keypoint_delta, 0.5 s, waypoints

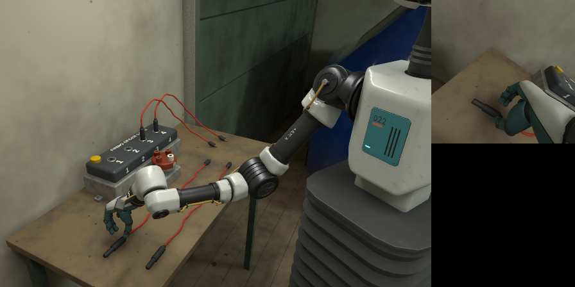R -264 700 756, -4 100 -8, -88 0 47, 29, tips 15 25 124, 23 69 126, 6 69 125, -10 40 66, -21 39 59. Base. Camera 1567, 1 47 88, 100 -3 0

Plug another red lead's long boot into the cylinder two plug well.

R498534499505500499497500503t500500500i500500500m500500500r500500499l500500499 B500500500
